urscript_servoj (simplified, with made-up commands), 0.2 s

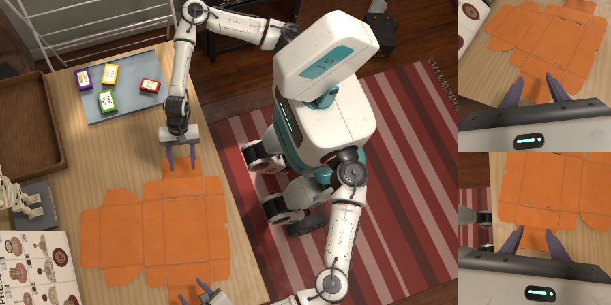R joints 100 33 -106 100 -77 54 -15, 482 -29 70, 9 41 -91, 98 -21 0, 60. L joints 91 61 -102 62 -47 68 -77, 575 378 71, 24 -57 -79, -92 -39 0, 60. Torso joints 279. Base. Camera 547 502 1588, -14 -32 -93, -95 32 4
right: servoj([1.7420, 0.5770, -1.8501, 1.7451, -1.3445, 0.9399, -0.2655])
right: rq_move(135)
left: servoj([1.5909, 1.0696, -1.7816, 1.0795, -0.8171, 1.1939, -1.3462])
left: rq_move(135)
set_torso([0.279])
set_base([0.000, 0.000, 0.0000])

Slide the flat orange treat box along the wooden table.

right: servoj([1.6738, 0.5681, -1.8832, 1.7327, -1.4084, 0.8786, -0.2650])
left: servoj([1.5003, 1.0468, -1.7705, 1.0471, -0.7945, 1.1386, -1.4073])
set_base([0.000, 0.000, -0.0001])
